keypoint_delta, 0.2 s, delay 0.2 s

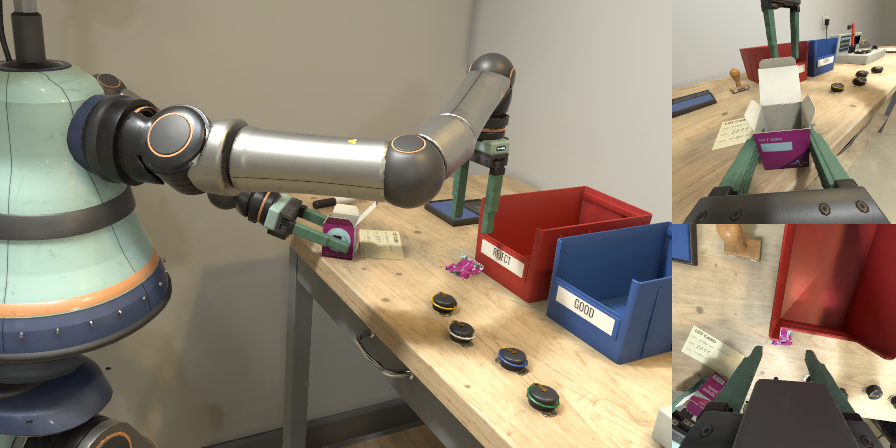R 243 380 1015, 0 100 0, 51 0 -86, 62. L 43 453 1076, 94 27 -20, -21 1 -98, 55. Camera 480, 2 37 93, 100 -6 0

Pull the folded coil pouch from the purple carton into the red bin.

R499552500502499502498500500 L500500500501500504499500496
